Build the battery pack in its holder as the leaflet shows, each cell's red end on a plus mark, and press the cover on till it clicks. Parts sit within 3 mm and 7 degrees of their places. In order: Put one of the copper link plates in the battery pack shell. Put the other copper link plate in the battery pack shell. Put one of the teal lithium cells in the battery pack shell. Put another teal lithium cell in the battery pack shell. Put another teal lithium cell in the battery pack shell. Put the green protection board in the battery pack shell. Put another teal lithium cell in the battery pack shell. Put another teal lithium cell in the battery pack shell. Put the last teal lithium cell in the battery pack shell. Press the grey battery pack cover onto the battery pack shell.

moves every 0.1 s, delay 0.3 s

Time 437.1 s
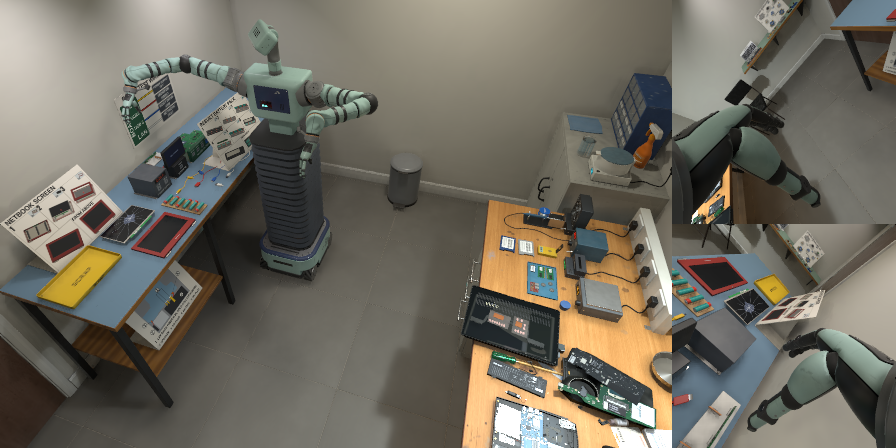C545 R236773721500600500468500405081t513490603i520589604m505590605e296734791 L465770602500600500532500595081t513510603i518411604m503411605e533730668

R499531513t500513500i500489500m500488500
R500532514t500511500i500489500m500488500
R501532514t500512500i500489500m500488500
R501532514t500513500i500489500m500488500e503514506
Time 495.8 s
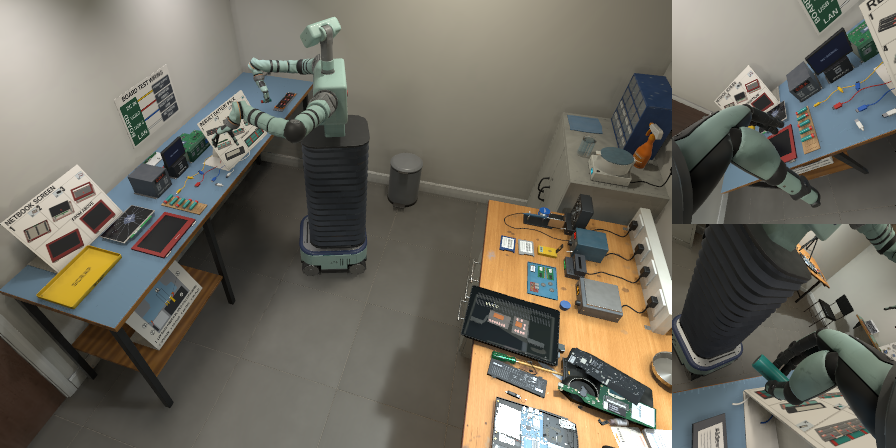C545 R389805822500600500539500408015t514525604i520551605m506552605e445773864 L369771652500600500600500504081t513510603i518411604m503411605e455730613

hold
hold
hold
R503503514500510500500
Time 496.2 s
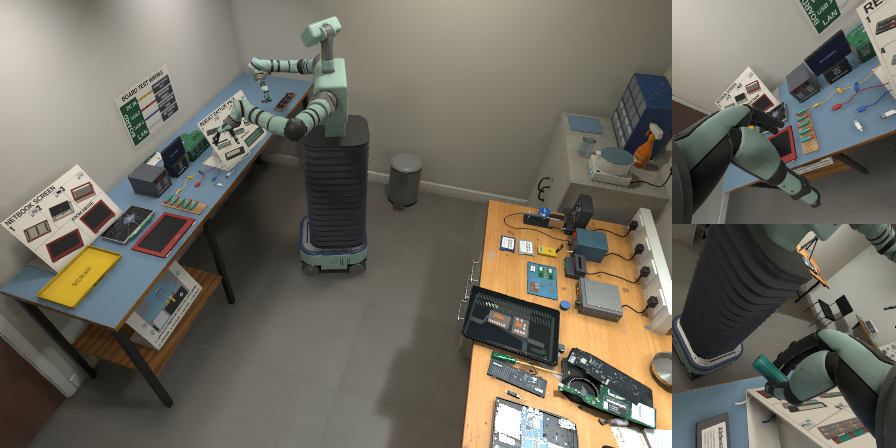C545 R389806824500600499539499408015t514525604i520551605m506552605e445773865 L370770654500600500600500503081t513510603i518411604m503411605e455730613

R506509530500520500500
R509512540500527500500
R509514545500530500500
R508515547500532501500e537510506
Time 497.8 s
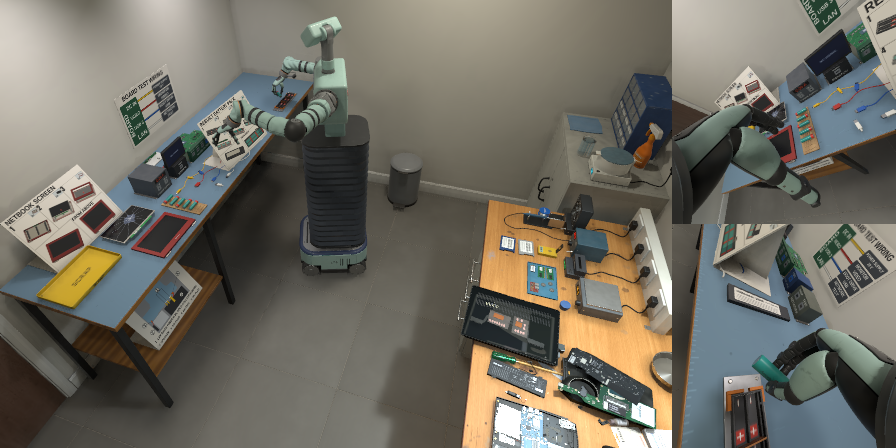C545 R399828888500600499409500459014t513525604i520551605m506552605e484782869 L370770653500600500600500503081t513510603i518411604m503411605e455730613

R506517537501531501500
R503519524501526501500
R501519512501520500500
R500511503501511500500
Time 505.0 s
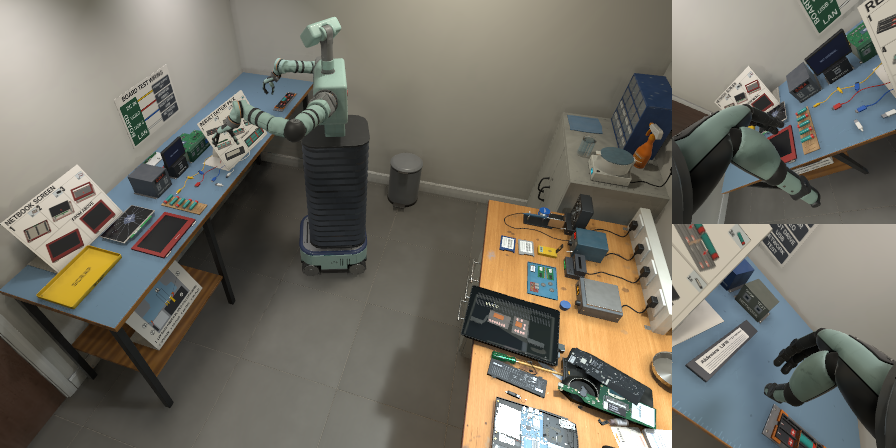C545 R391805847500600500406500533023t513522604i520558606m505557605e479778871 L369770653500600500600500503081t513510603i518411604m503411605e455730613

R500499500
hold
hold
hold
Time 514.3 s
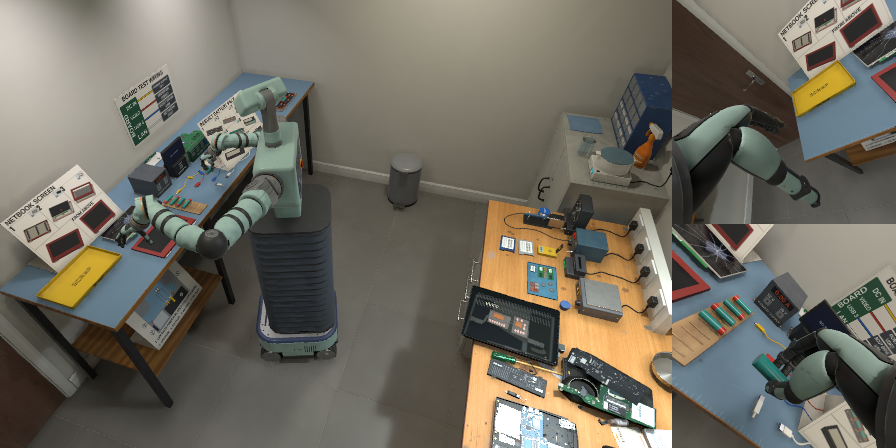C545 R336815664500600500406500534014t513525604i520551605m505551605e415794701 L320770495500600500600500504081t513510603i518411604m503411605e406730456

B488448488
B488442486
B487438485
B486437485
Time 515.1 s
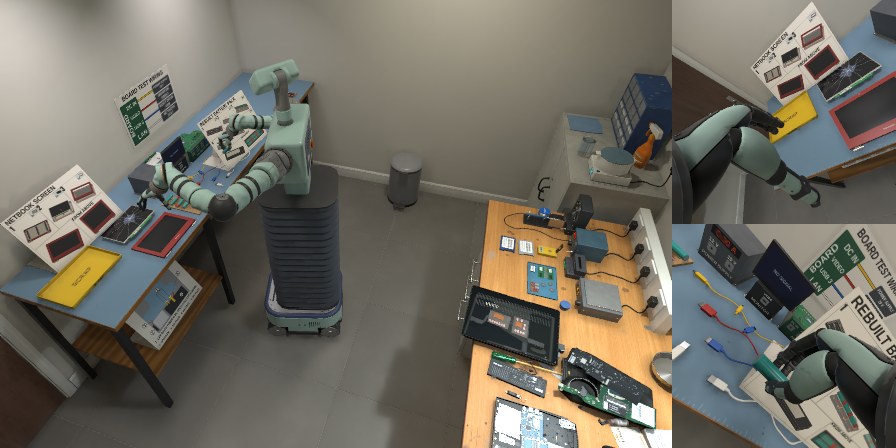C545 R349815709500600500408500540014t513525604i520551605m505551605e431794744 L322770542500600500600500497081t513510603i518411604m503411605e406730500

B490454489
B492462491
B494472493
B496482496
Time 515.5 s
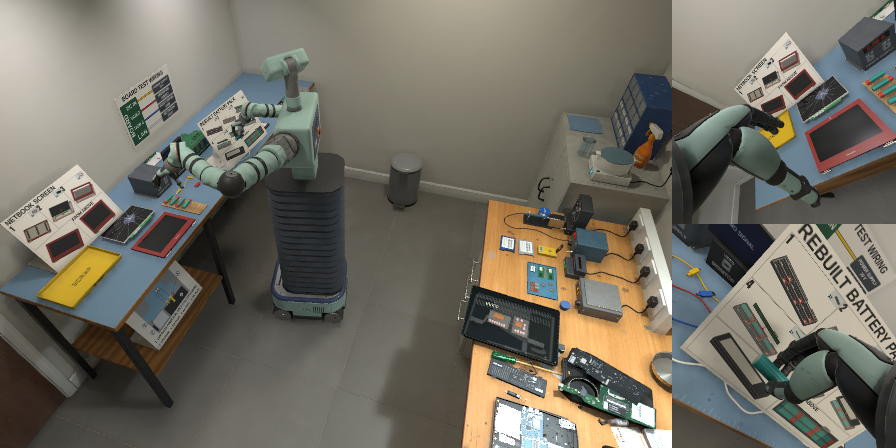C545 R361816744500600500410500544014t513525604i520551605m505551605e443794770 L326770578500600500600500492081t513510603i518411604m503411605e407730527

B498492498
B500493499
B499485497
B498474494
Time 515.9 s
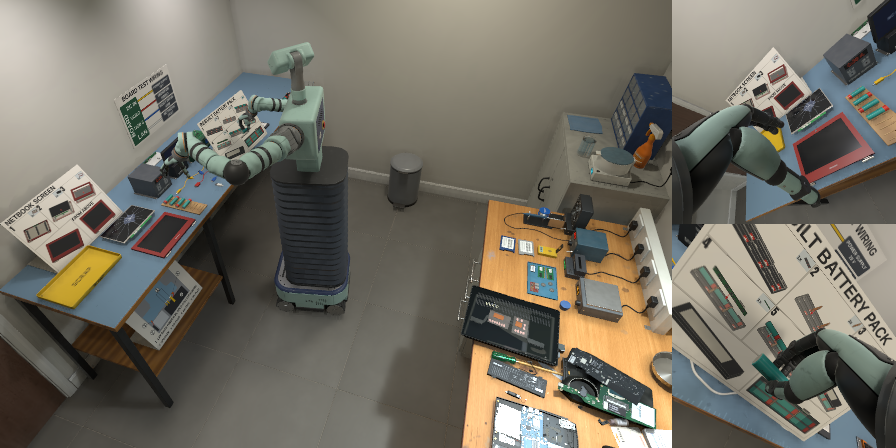C545 R367816758500600500411500546014t513525604i520551605m505551605e449794783 L328770593500600500600500490081t513510603i518411604m503411605e408730541

B497464491
B497455489
R503501507t500509498i499496499 B496447488
B495440487
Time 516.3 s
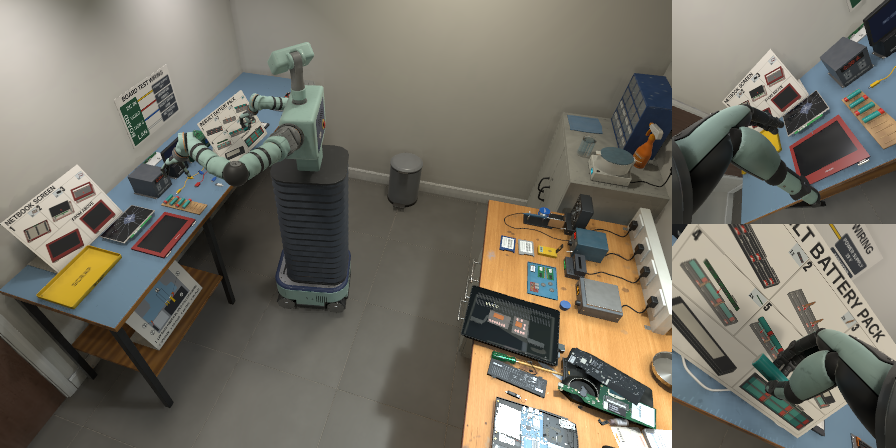C545 R368815763500600501412499547014t513525604i520551605m505551605e452794790 L328771597501600501599500489081t513510603i518411604m503411605e408730548

B495436485
B495435485
B494435485
B494437485
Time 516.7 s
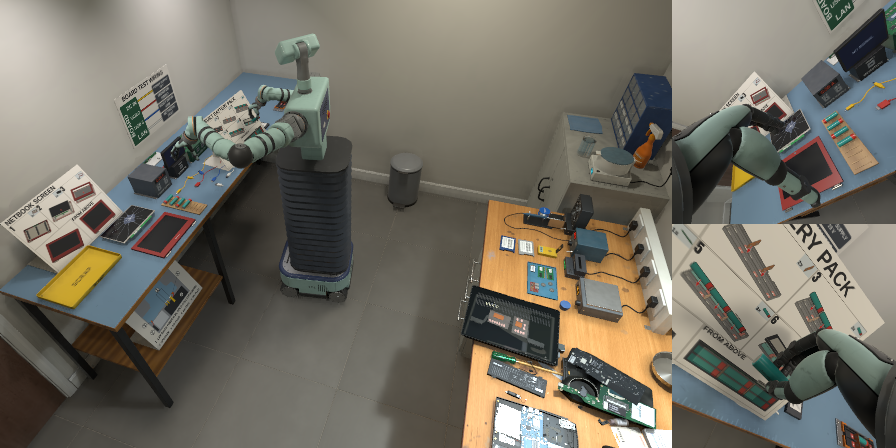C545 R377816791500600500413500550014t513525605i520552605m505551605e461794813 L331770628500600500599500485081t513510603i518411604m503411605e408730573

B495441486
B496446488
B497454489
B497463491
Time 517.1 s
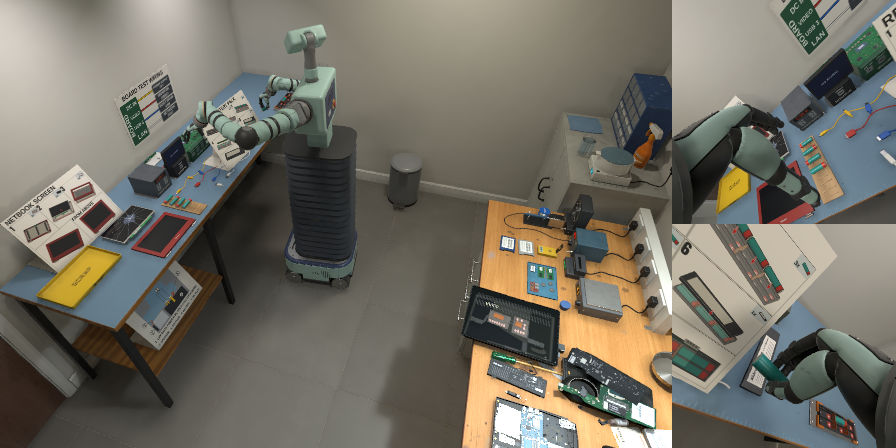C545 R388816822500600500416500554014t513525605i520552605m505551605e473794840 L334770662500600500598500481081t513510603i518411604m503411605e409730603

B498473494
B499484497
hold
hold
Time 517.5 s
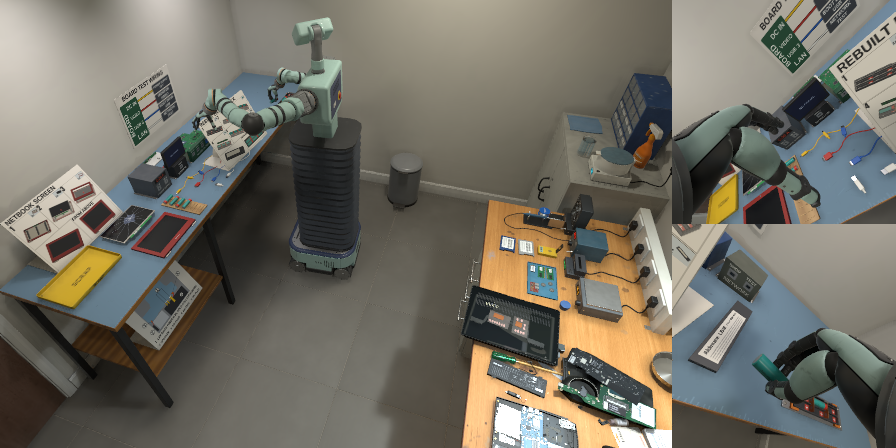C545 R397816844500600499418500557014t513525605i520552605m505551605e482794860 L338770685500600499598500478081t513510603i518411604m503411605e411730625

hold
hold
hold
hold
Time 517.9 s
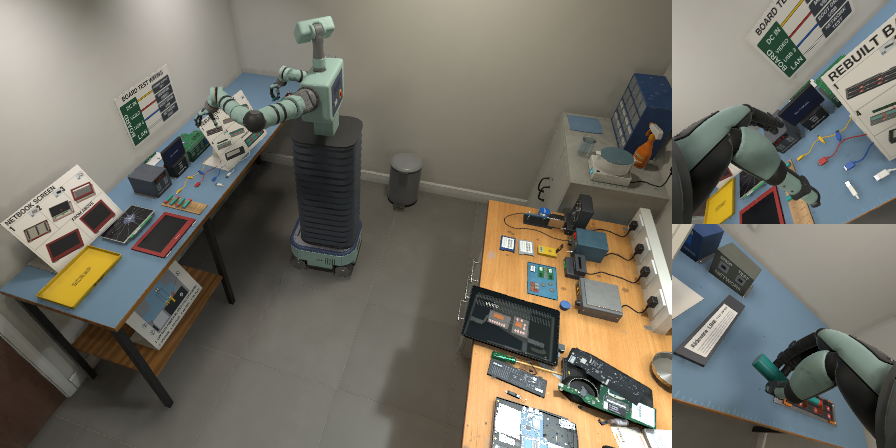C545 R399816849500600500418500557014t513525605i520552605m505551605e484794863 L339770691500600500597500477081t513510603i518411604m503411605e411730629

hold
hold
hold
R500505514500498500500
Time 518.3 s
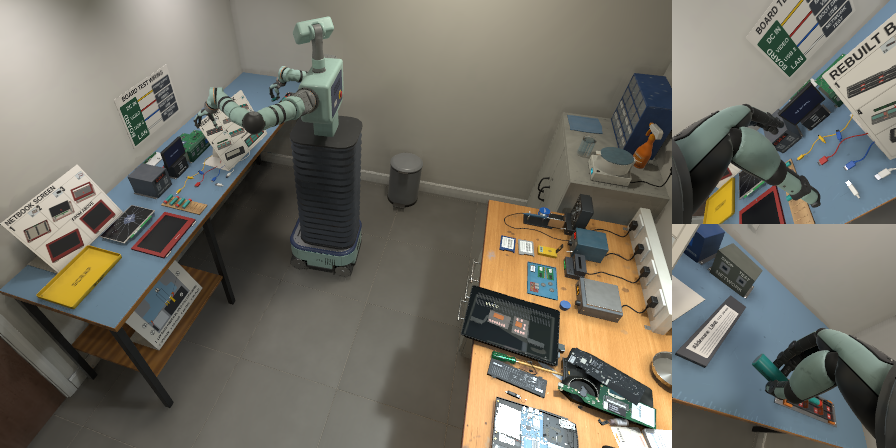C545 R399816849500600500418500557014t513525605i520552605m505551605e484794863 L339770690500600500597500477081t513510603i518411604m503411605e411730629

R500512530500495500500
R501516540500494500500
R501518544500493500500
R500518545500493501500
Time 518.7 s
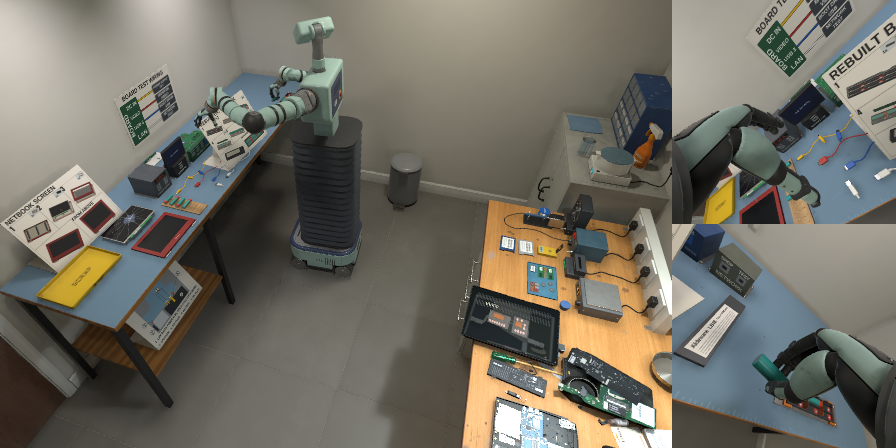C545 R398817851500600500417500556014t513525605i520552605m505551605e486793864 L339770690500600500597500477081t513510603i518411604m503411605e411730629

R500518544500493501500
R500519543501493501500
R500521542501493501500
R500521542501493500500
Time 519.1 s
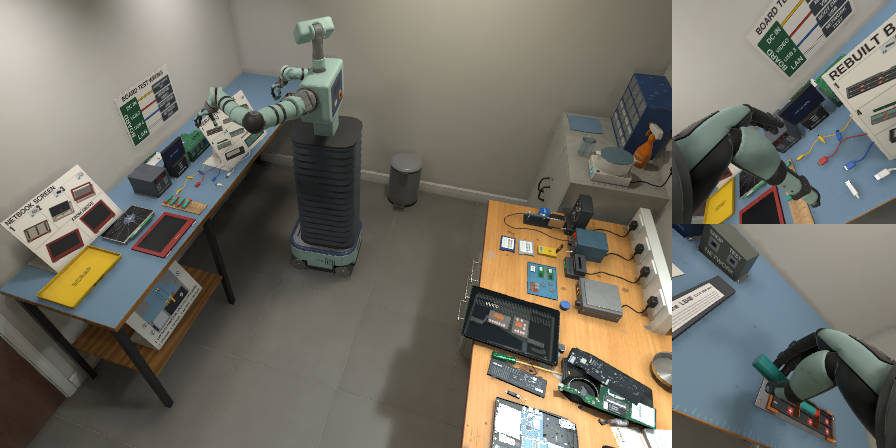C545 R398825870500600499412501547014t513525605i520552605m505551605e492788868 L339770691500600500597500477081t513510603i518411604m503411605e411730629

R500521539501493500500
R501522527501494501500
R501521513500496501500
R501512504
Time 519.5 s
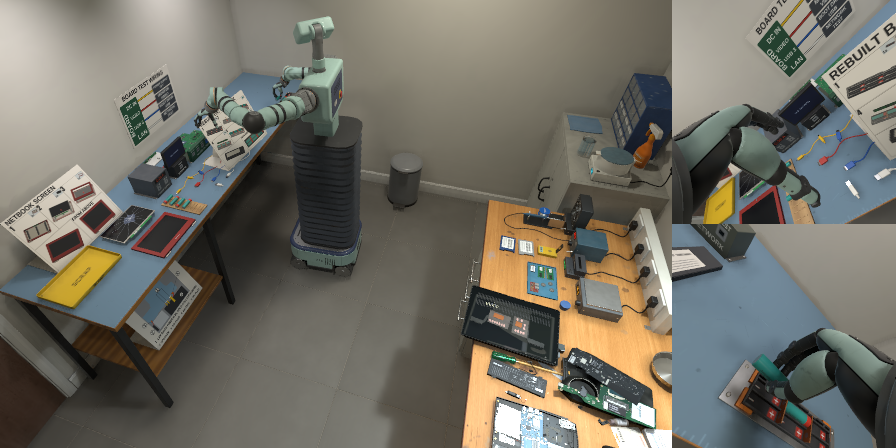C545 R397835888501600500407501537014t513525605i520552605m505551605e492785870 L339770690500600500597500477081t513510603i518411604m503411605e411730629

hold
R501499499501500500500
R501498500
R501499500
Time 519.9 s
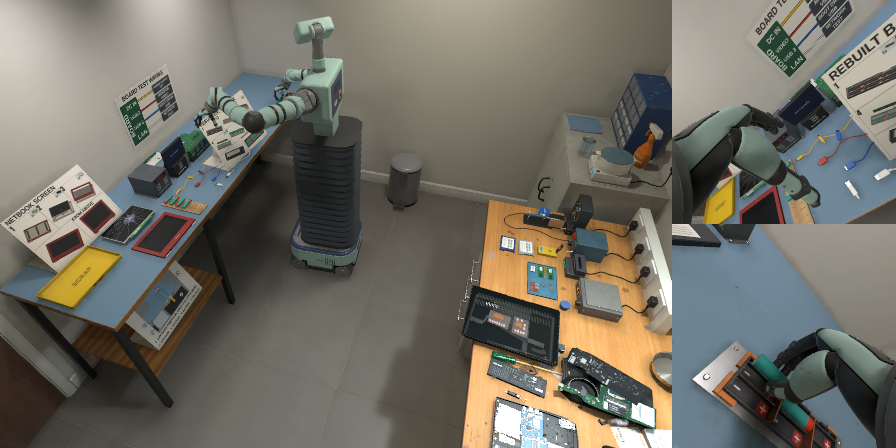C545 R397843896500600500405500531014t513525605i520552605m505551605e489786869 L339770691500600500597500477081t513510603i518411604m503411605e411730629

R501502499501499500500
R500505497501498499500
R500506497
R501505499
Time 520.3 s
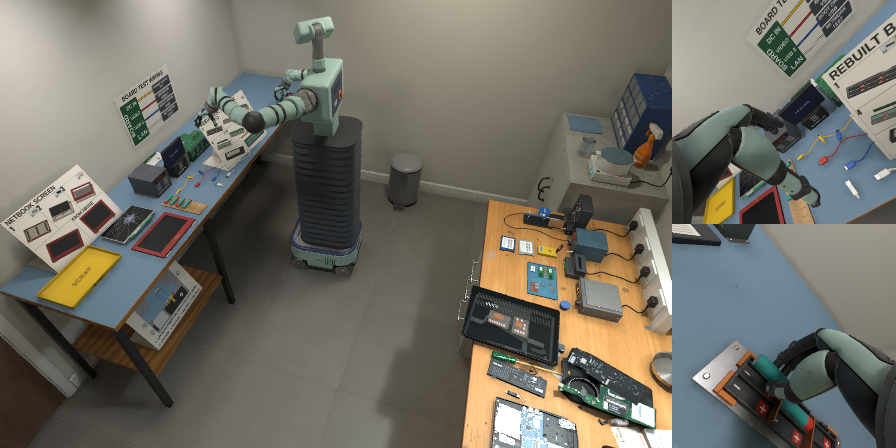C545 R397843896500600500405500531014t513525605i520552605m505551605e489786869 L339770690500600500597500477081t513510603i518411604m503411605e411730629

R501503501
R501501502
R501503501
R501505499
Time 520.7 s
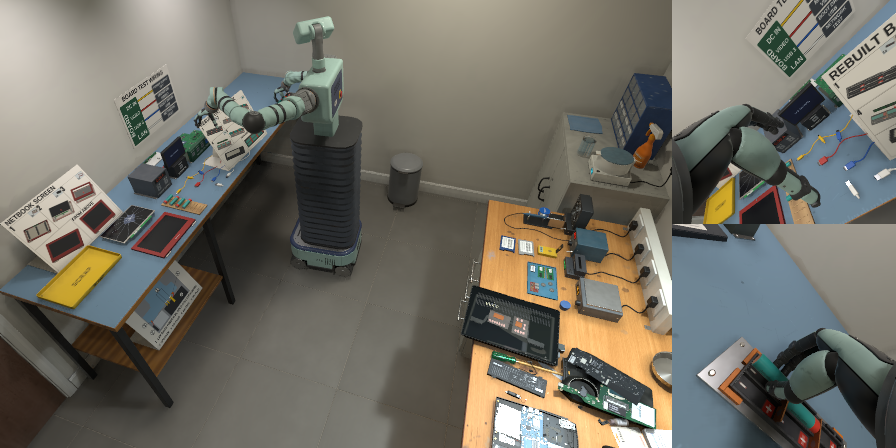C545 R397846896501600501404500530014t513525605i520552605m505551605e488787868 L339770691500600500597500477081t513510603i518411604m503411605e411730629

hold
R501499500
hold
hold
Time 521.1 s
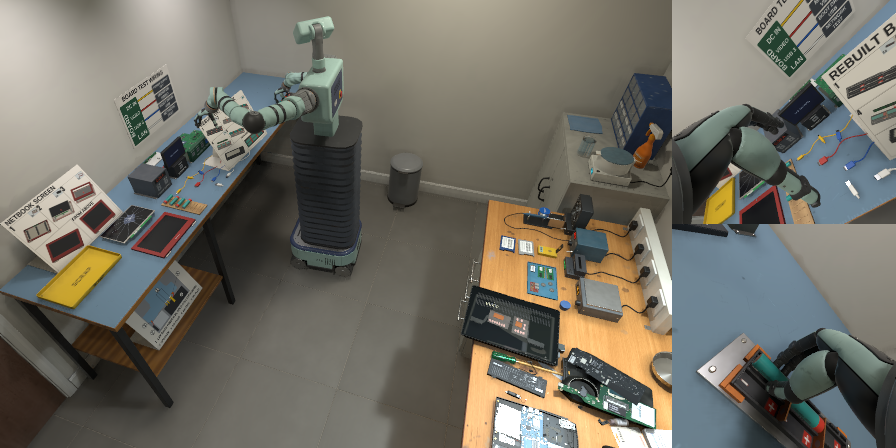C545 R397849896501600501404500530014t513525605i520552605m505551605e487788868 L339770691500600500597500477081t513510603i518411604m503411605e411730629

hold
hold
R501498499
hold
Rt499509497m500495497
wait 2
Rt500504499i500498500m500497499
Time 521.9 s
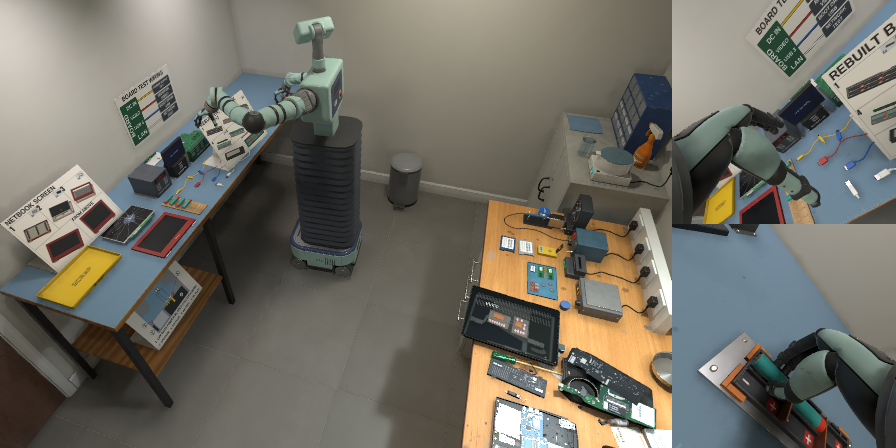C545 R397849896501600501404500530014t513525605i520552605m505551605e488788868 L339770691500600500597500477081t513510603i518411604m503411605e411730629

Rt501500500i500501500m500500501
Rt501499500m500501500
Rt501499500i500502500m500502500
Rt500498500i500503500m500502500
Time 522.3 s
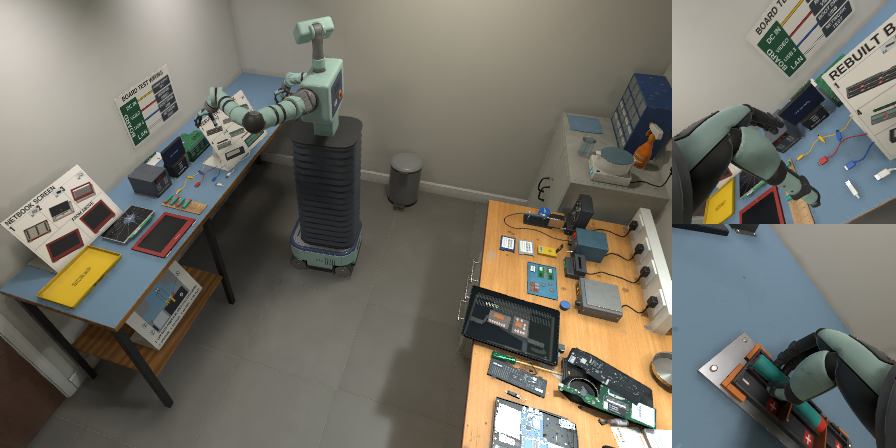C545 R397849896501600501404500530014t512525604i520551605m505551605e488788868 L339770690500600500597500477081t513510603i518411604m503411605e411730629

Rt500498500m500502500
Rt500499500i500503500m500502500
Rm500502500
R501495500i500501500
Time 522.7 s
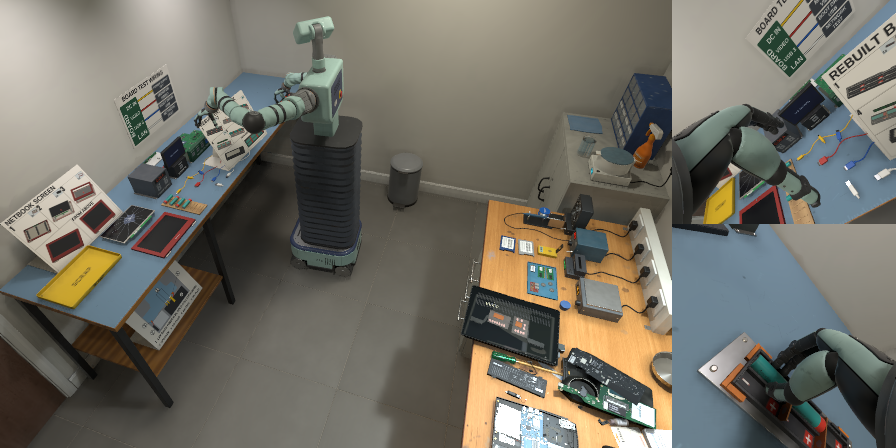C545 R397849896501600501404500530018t512523604i520554606m505554605e488788868 L339770690500600500597500477081t513510603i518411604m503411605e411730629

R501490499
R501482497i500501500m500501500
R500472493500501500500m500501500
R499469482500502500500
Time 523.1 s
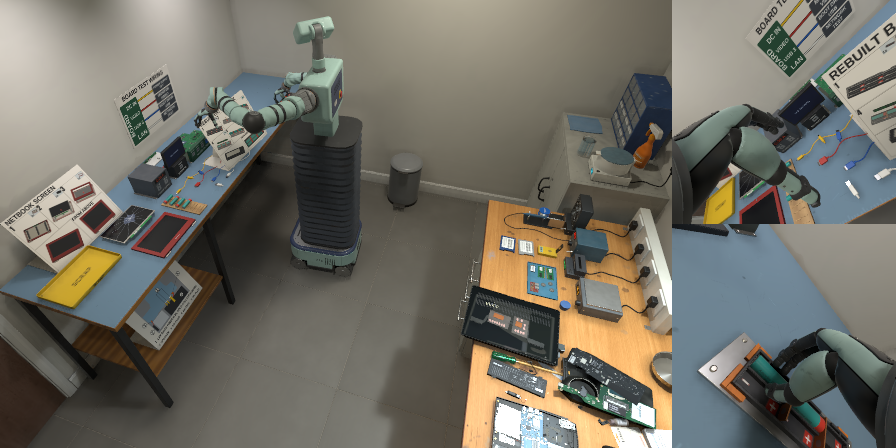C545 R397849896501600501404500530022t512522604i520556606m505556605e488788868 L339770690500600500597500477081t513510603i518411604m503411605e411730629

R497472465500502500500e507500499
R496476455500502500500
R495479451499502500500
R495481449499502500500
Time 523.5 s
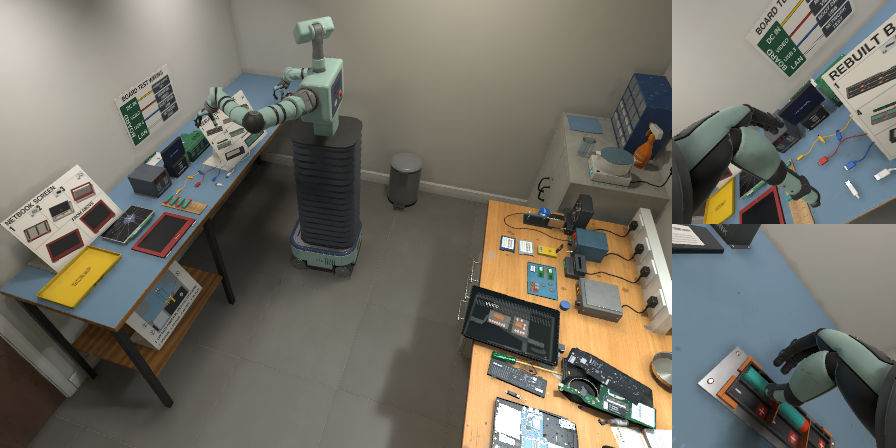C545 R397838892501600501405500531023t512522604i520557606m505557605e490784870 L339770691500600500597500477081t513510603i518411604m503411605e411730629

R495482449499502500500
R495482449499502500500
R494482449499502500500
R495483449499502500500
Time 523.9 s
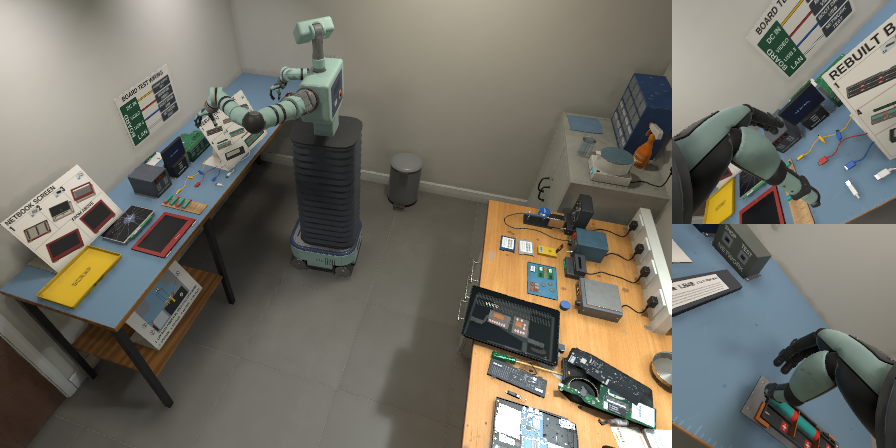C545 R395830874500600501406500534023t512522604i520557606m505557605e491787868 L339770690500600500597500477081t513510603i518411604m503411605e411730629

R495483449500502500500
R495483451500502500500
R496484456
R497488468499501499500
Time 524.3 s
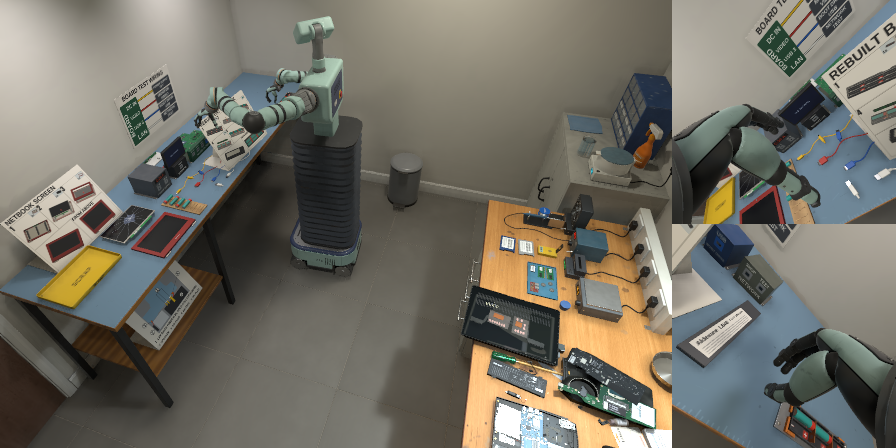C545 R392822849500600501407500538023t512522604i520557606m505557605e483792865 L339770690500600500597500477081t513510603i518411604m503411605e411730629

R499494485
hold
hold
hold
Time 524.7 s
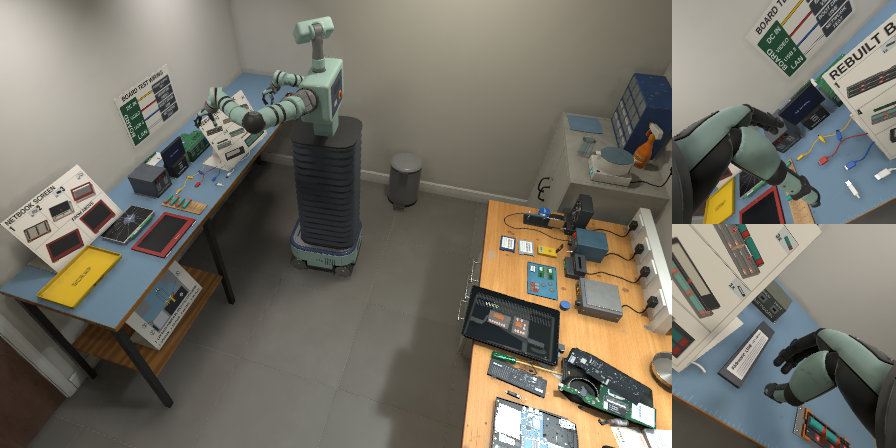C545 R390816832500600501408499540023t512522604i520557606m505557605e471798858 L339770690500600500597500477081t513510603i518411604m503411605e411730629

hold
hold
R501500501
hold
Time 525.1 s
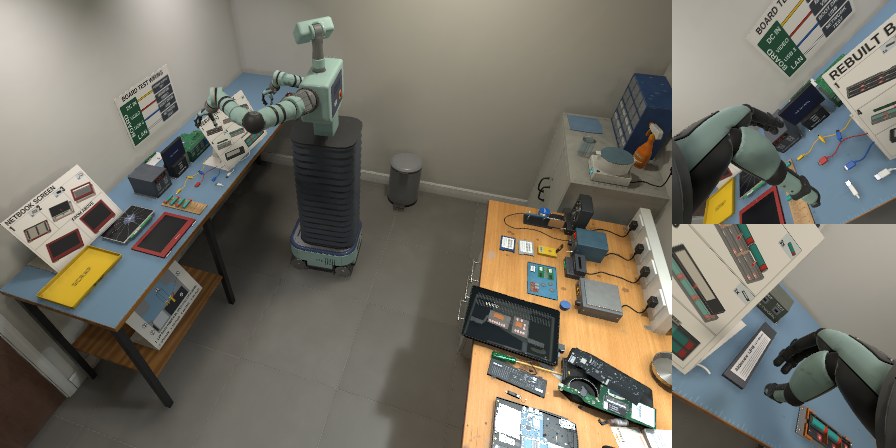C545 R390815830501600500408500540023t512522604i520557606m505557605e470798858 L339770690500600500597500477081t513510603i518411604m503411605e411730629

hold
hold
B500502501
B501510502
B502521504
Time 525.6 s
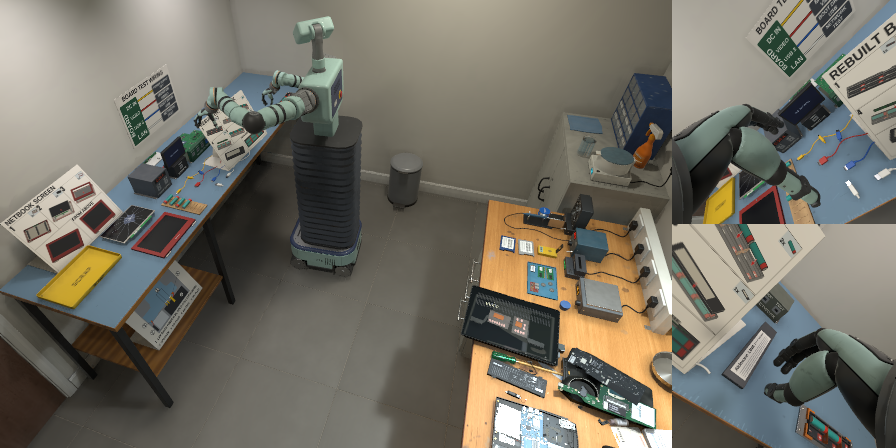C545 R390816830501600500408500540023t512522604i520557606m505557605e471798858 L339770690500600500597500477081t513510603i518411604m503411605e411730629

B502532507
B502542510
B503550512
B504556513
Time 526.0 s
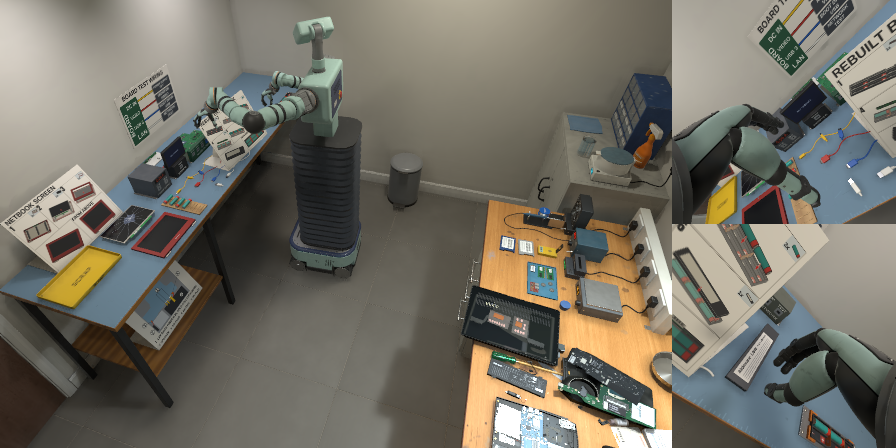C545 R389816828500600500408501540023t512522604i520557606m505557605e468798854 L339770689500600499597500478081t513510603i518411604m503411605e410730624

B504561514
B504565515
B504565515
B504564515
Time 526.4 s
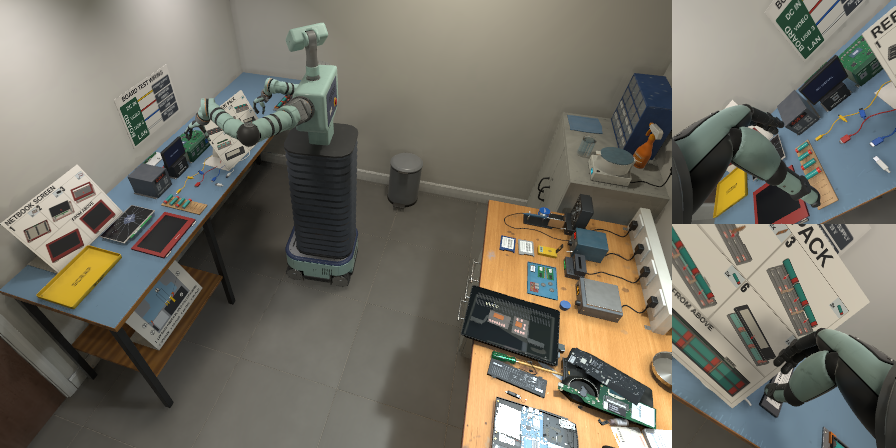C545 R380816802501600500407500536023t512522604i520557606m505557605e459798833 L334770660500600500598500481081t513510603i518411604m503411605e409730602

B504561514
B504556513
B504549511
B503541509
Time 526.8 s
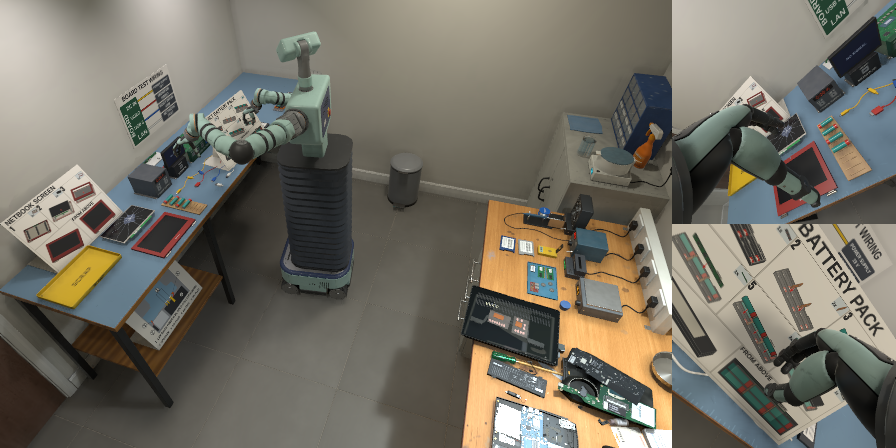C545 R369816770501600500405500532023t512522604i520557606m505557605e447798805 L330770626500600500599500486081t513510603i518411604m503411605e407730572

B502531507
B501520505
B501510503
B501507502
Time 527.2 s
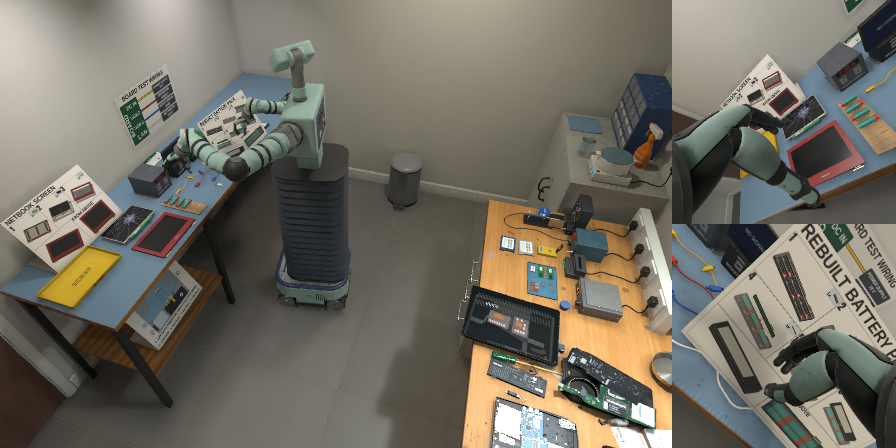C545 R362815744501600501404500529023t512522604i520557606m505557605e439798783 L328771599500600501599500489081t513510603i518411604m503411605e407730548

B502512503
B505523505
B507534507
B509543510
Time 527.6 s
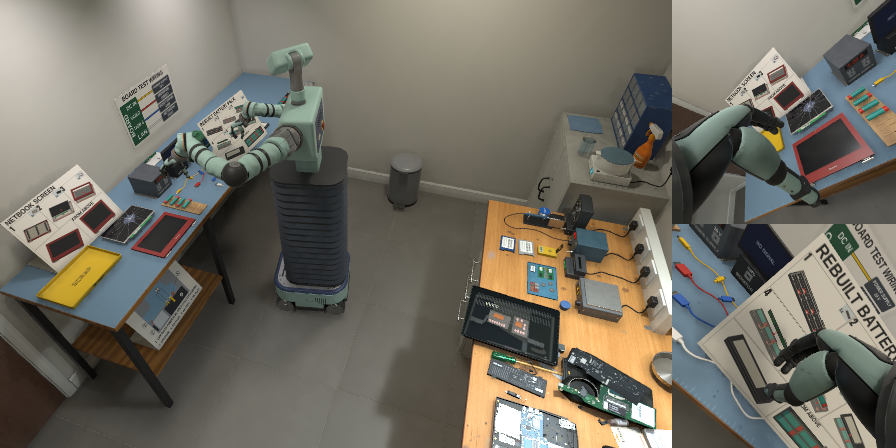C545 R360816738501600500404500528023t512522604i520557606m505557605e437798777 L328770593500600500600500490081t513510603i518411604m503411605e407730542

B511551512
B512557513
B512561514
B512563515
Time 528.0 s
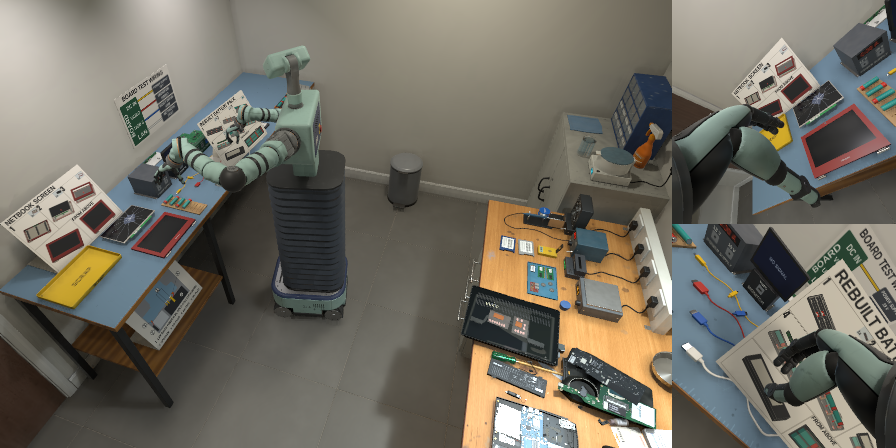C545 R354816723500600500403500526023t512522604i520557606m505557605e429798762 L325770577500600500600500493081t513510603i518411604m503411605e406730527

B513564515
R502498500 B513562515
B512559514
B510554512
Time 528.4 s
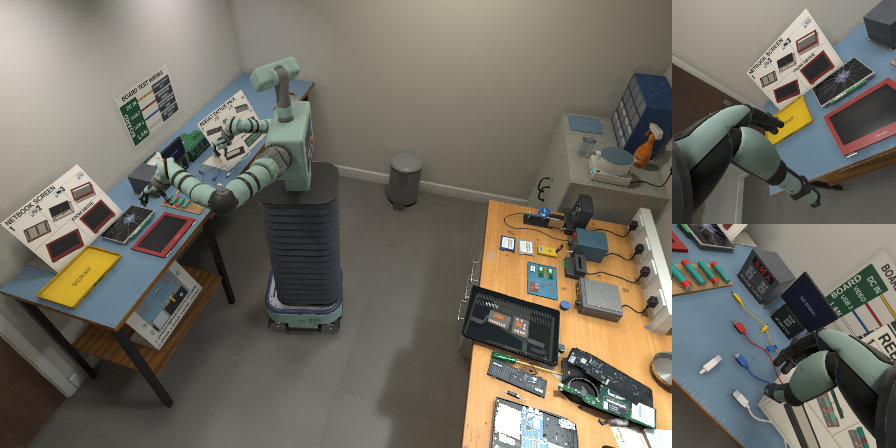C545 R345816696501600500402501522023t512522604i520557606m505557605e418798735 L322770549500600500600500496081t513510603i518411604m503411605e404730499

B509547510
B508538509
B506528507
B504518504
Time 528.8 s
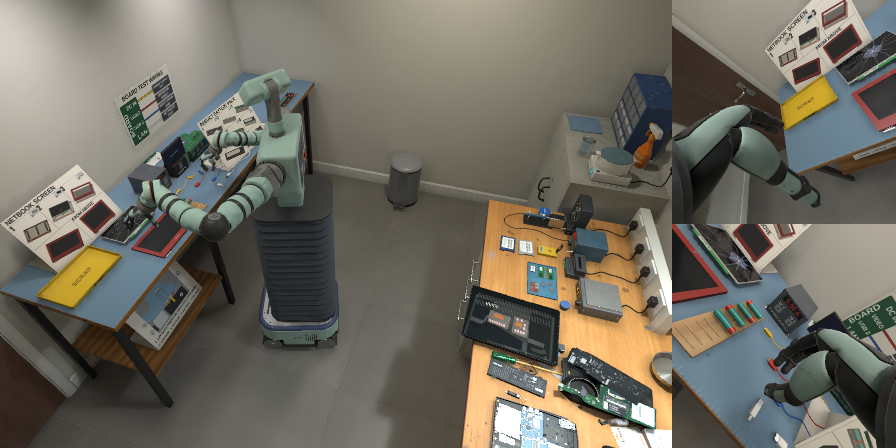C545 R336816661501600501402501517023t512522604i520557606m505557605e408798708 L319771513500600500600500501081t513510603i518411604m503411605e404730472

hold
hold
hold
hold
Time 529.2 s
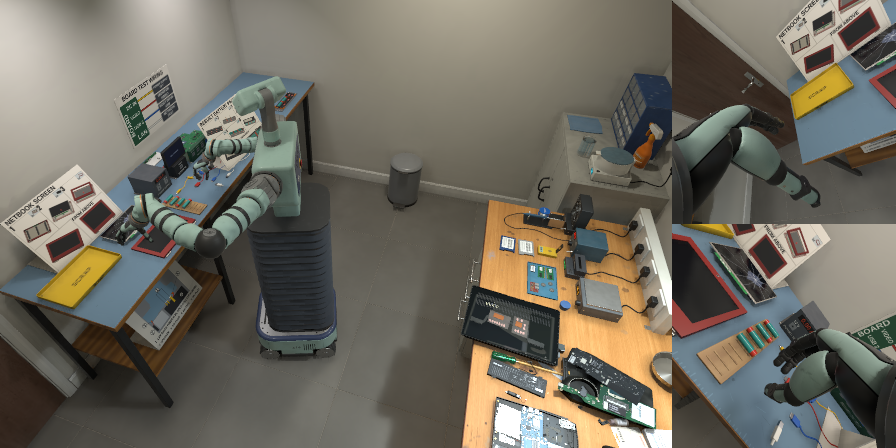C545 R332815646501600501401500515023t512522604i520557606m505557605e403798695 L319771498500600501600500503081t513510603i518411604m503411605e404730458

hold
hold
hold
hold
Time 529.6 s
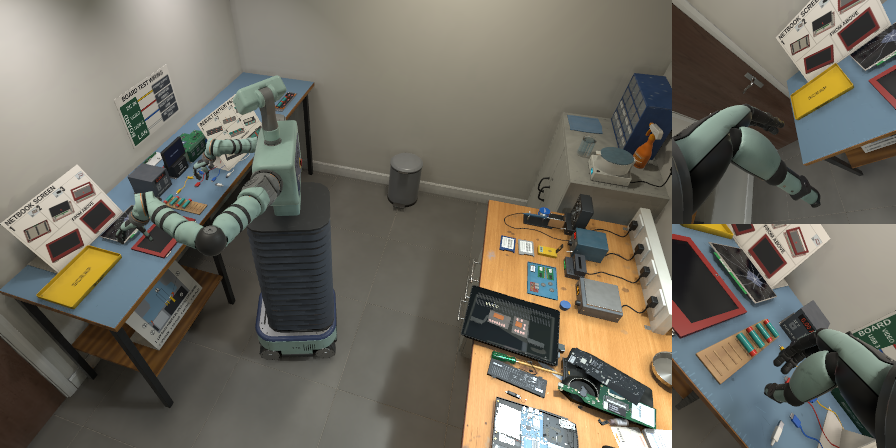C545 R332816647500600500401500515023t512522604i520557606m505557605e403798694 L319770499500600500600500503081t513510603i518411604m503411605e404730458

hold
hold
R490507499500502500500
R478517495500504500500
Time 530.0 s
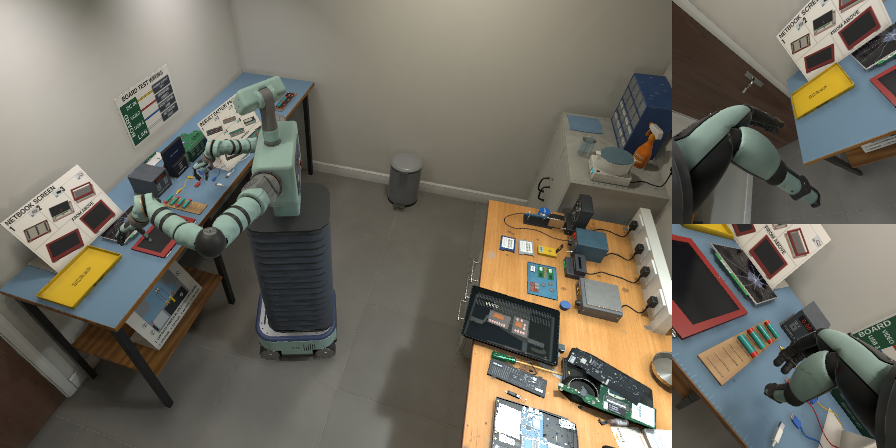C545 R332816646501600501401500515023t512522604i520557606m505557605e403798694 L318770498500600500600500503081t513510603i518411604m503411605e404730458

R471522492500504500500
R468524492500505501500
R468526493499506501500
R469527494499506501500
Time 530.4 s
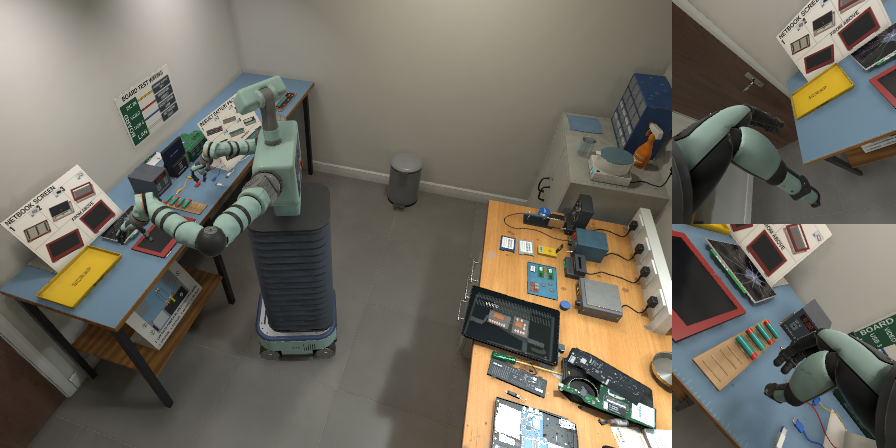C545 R329818646501600501402501517023t512522604i520557606m505557605e400799691 L319770498500600500600500503081t513510603i518411604m503411605e404730458

R471528494500505501500
R473527494500505502500
R483525496499504502500
R494520499499503501500
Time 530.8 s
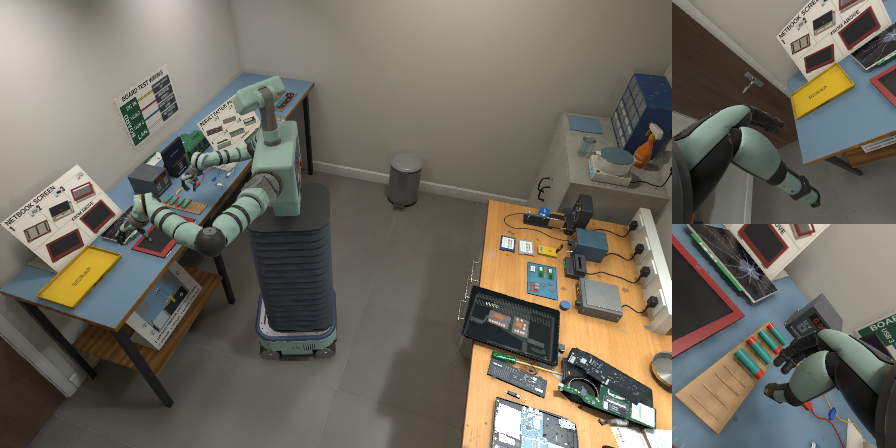C545 R315830642501600500403501525023t512522604i520557606m505557605e392801683 L318770498500600500600500503081t513510603i518411604m503411605e404730458

R499511500500502501500
R501503500
hold
R501499501
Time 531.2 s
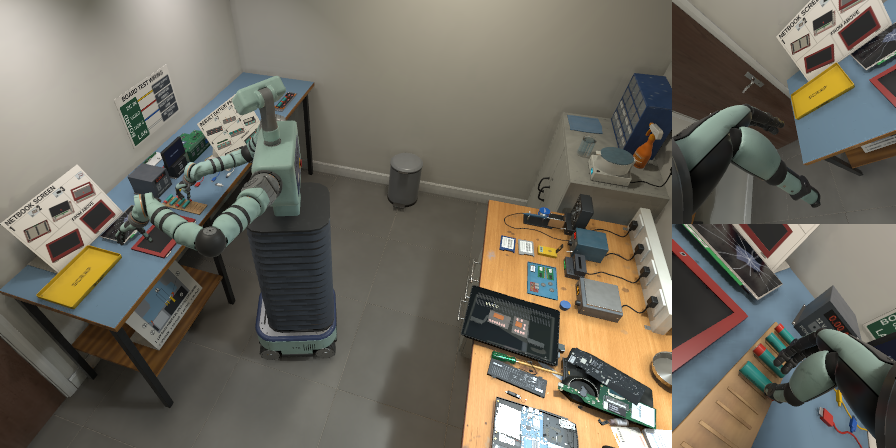C545 R305843640501600500405501532023t512522604i520557606m505557605e388801677 L318770498500600500600500503081t513510603i518411604m503411605e404730458

R501500501
R500507500
R499514500
R500513500e498499500
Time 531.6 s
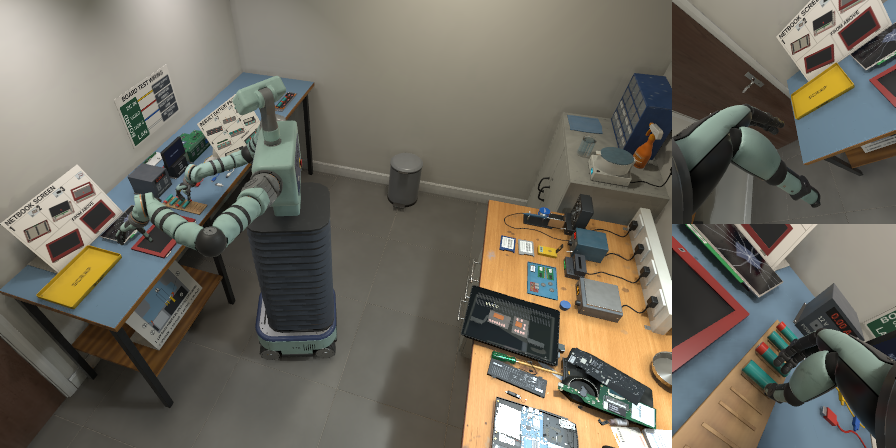C545 R305844640500600500406500533023t512522604i520557606m505557605e388802676 L319770498500600500600500503081t513510603i518411604m503411605e404730458

R501509500
R501505501
Rt500503500i500496500m500499501
Rt500505500i500494500m500497501
